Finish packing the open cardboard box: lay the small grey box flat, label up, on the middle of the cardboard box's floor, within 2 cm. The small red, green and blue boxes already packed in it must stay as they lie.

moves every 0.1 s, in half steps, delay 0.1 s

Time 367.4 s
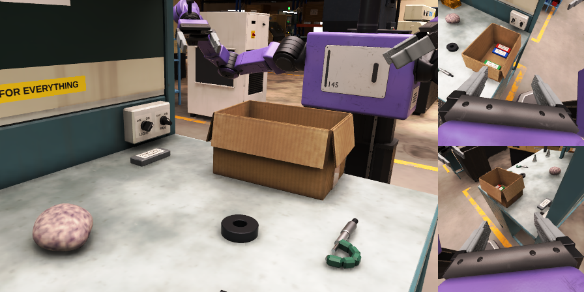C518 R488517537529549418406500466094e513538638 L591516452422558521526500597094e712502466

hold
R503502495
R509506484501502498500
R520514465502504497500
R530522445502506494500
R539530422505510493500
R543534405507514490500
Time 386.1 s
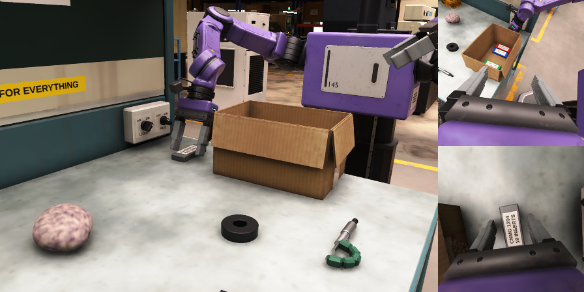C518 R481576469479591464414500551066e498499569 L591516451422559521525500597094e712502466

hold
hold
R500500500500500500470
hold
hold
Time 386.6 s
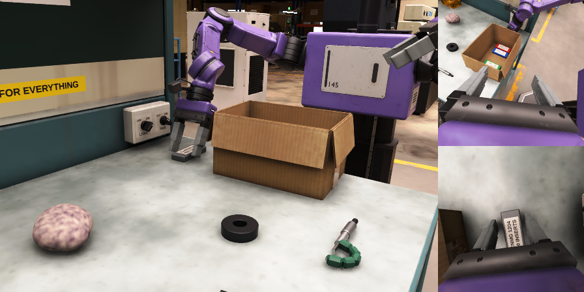C518 R481576467477590463414500551043e498499567 L591516452422559521526500597094e712502466

hold
hold
R499500502500500500496
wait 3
R500488500
R501474498
R507448497
R512426497
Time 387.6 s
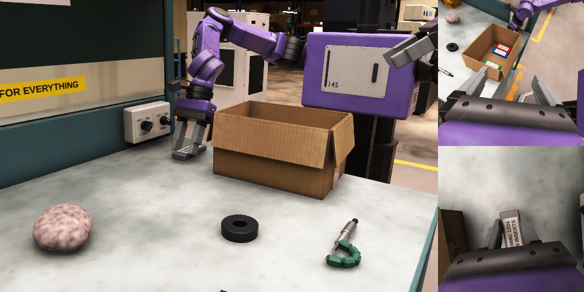C518 R480574467478590463414500551039e498499568 L591516451422559521526500597094e712502466

R523404495
R535392493
R543388489
R547390487
R556396481
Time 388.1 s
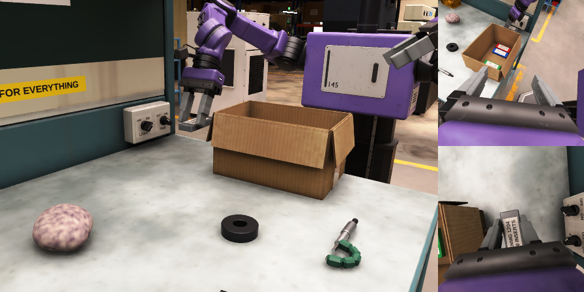C518 R486554466477590463414500551039e501490569 L591516452422559521526500597094e712502466

R569406476501500498500
R583426466
R595446460
R604470454
R609486450
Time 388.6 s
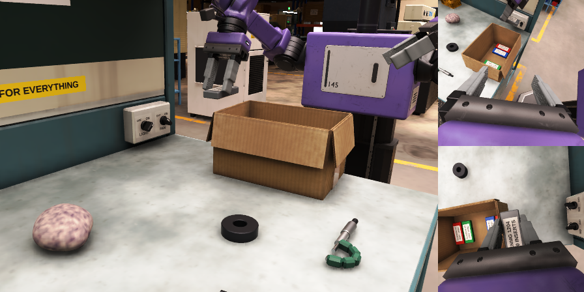C518 R502535460478590463414500551039e509481564 L591516452422559521526500597094e712502466

R611498449501500498500
R608500449
R600502453
R587500461
R565500471
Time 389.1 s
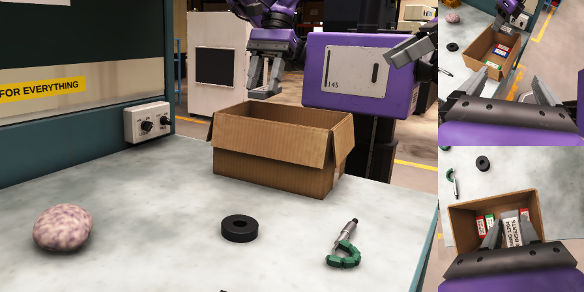C518 R526533448478591464414500552039e520479550 L591516451422559521525500597094e712502466

R543500481
R521500491
hold
hold
hold
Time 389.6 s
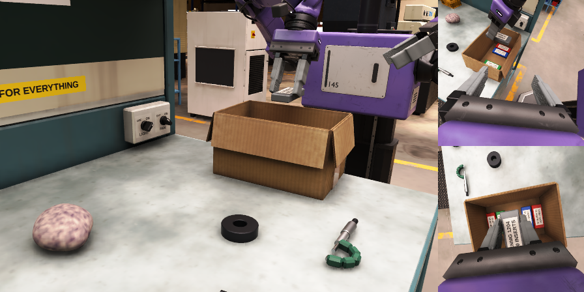C518 R536533444478591464414500551039e525479545 L591516451422559521526500597094e712502466

hold
R498510499
R498526496
R494552491
R492576487
R490600486
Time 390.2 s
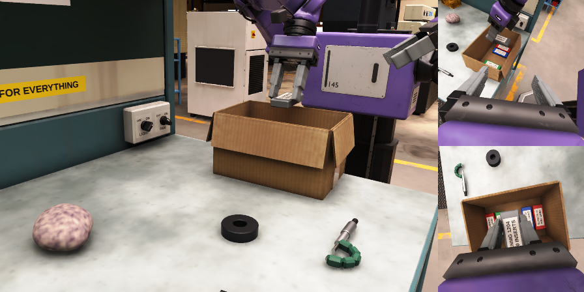C518 R535538443478591464414500551039e525481544 L591516452422559521526500597094e712502466

R490612486
R493614490
R496606495
R498588499
R500568500
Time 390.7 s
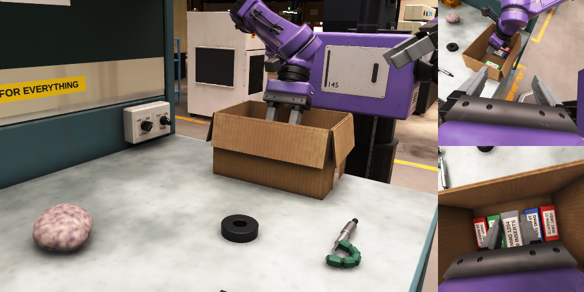C518 R533562440478591464414500551039e522491538 L591516451422559521525500597094e712502466

R500550500
R500540503
R500530503503500500500
R502520501
R502510501
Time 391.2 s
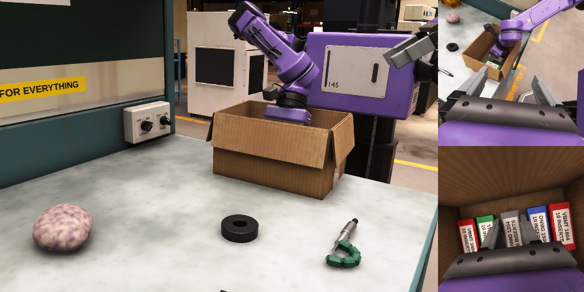C518 R533574440478591464414500551039e521497536 L591516451422559521526500597094e712502466

hold
hold
R499504502
R499502502504500498510
R499502502504500498504
R499500502
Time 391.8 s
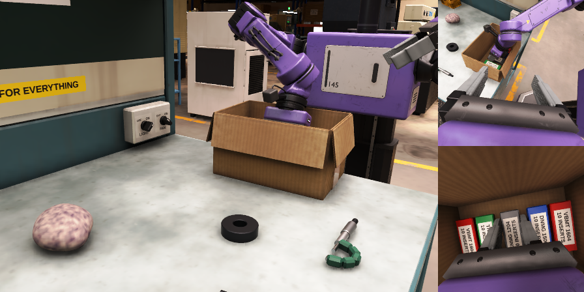C518 R533575440479591465414500551049e521497535 L591516452422559521526500597094e712502466

R499488502500500500500
R499476502
R500460500e504478508
R500444500e507470510
R502422501
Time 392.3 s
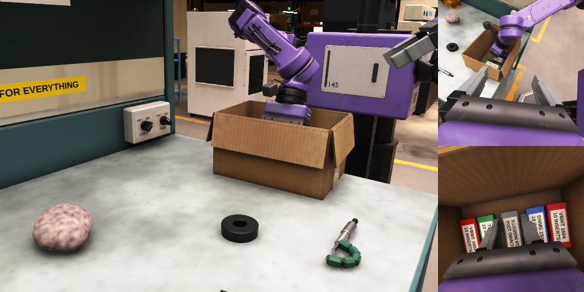C518 R533570440479591465414500551043e521496536 L591516452422559521526500597094e712502466

R502402504500500500540
R504388508500500500540
R506380512500500500533
R510380517
R512382521
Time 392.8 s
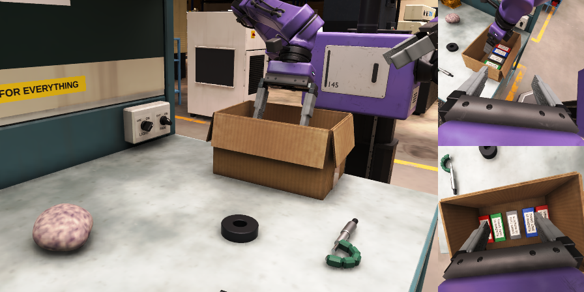C518 R534547442479591465414500551094e523486541 L591516452422559521526500597094e712502466

R514394522
R514408522
R510430517
R506454512
R503476507
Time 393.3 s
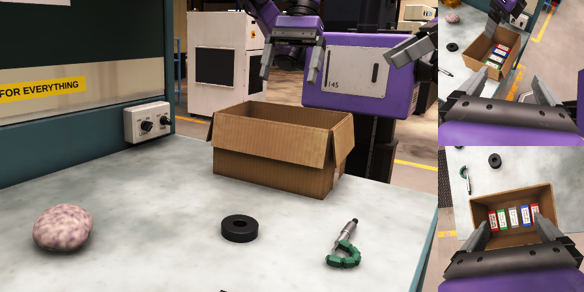C518 R537526446479591465414500551094e526477546 L591516452422558521526500597094e712502466

hold
hold
hold
hold
hold
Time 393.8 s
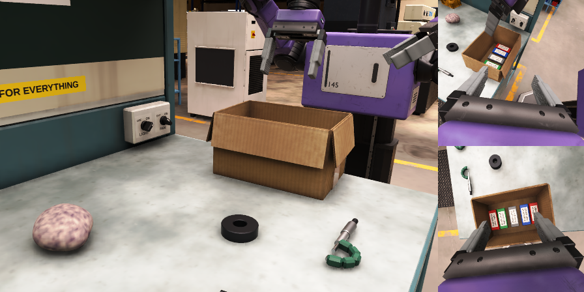C518 R537524447479591465414500551094e527475547 L591516452422559521526500597094e712502466

hold
hold
hold
hold
hold
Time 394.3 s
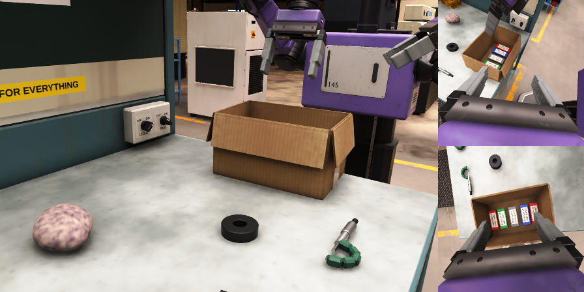C518 R537524447479591465414500551094e527475547 L591516452422559521526500597094e712502466

done
